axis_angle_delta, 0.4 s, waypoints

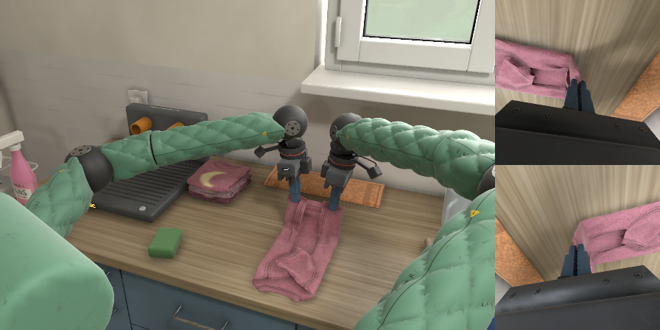R 875 -155 95, -2 10 -99, -100 0 2, 4. L 872 -53 97, -1 -11 -99, 100 0 -1, 4. Camera -114 -372 744, 80 37 -47, 41 -91 -2

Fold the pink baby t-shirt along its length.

right position: -5.3 0.0 2.2; rotation: 0.02 -1.00 -0.01 6.1; gripper: 0.0
left position: -5.3 0.0 2.1; rotation: 0.03 -1.00 0.01 5.9; gripper: 0.0
